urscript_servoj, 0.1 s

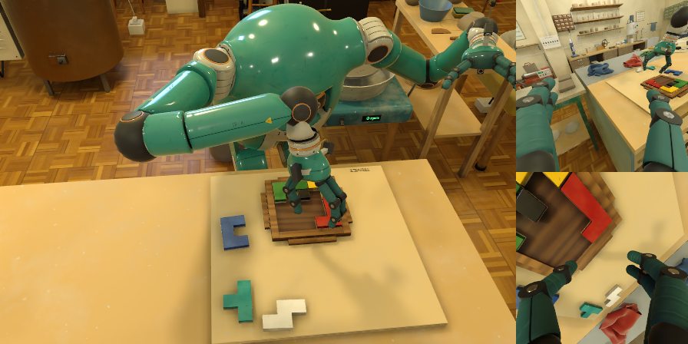R joints 113 72 -59 121 87 -90 45, 507 -146 91, 34 8 -94, 80 50 33, 72, tips 0 -45 145, 12 44 147, -12 44 147. L joints 14 53 61 136 -71 59 -116, 406 316 228, 75 -66 -7, -65 -72 -23, 126, tips 0 75 145, 12 -74 147, -12 -74 147. Torso joints 360. Base. Camera 950 -445 745, -65 25 -71, 37 93 0
servoj([1.9659, 1.2506, -1.0343, 2.1036, 1.5221, -1.5761, 0.7821]) # right
rq_move(110) # right
set_thumb([0.000, -0.045, 0.145]) # right
set_index([0.012, 0.044, 0.147]) # right
set_middle([-0.012, 0.044, 0.147]) # right
servoj([0.2423, 0.9310, 1.0649, 2.3822, -1.2444, 1.0322, -2.0186]) # left
rq_move(0) # left
set_thumb([0.000, 0.075, 0.145]) # left
set_index([0.012, -0.074, 0.147]) # left
set_middle([-0.012, -0.074, 0.147]) # left
set_torso([0.360])
set_base([0.000, 0.000, 0.0000])

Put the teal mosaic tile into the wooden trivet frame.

servoj([1.9294, 1.3522, -1.0252, 2.1675, 1.4381, -1.5098, 1.0870]) # right
rq_move(109) # right
set_thumb([0.000, -0.046, 0.145]) # right
servoj([0.2425, 0.9334, 1.0663, 2.3823, -1.2447, 1.0319, -2.0162]) # left
set_base([0.000, 0.000, -0.0001])
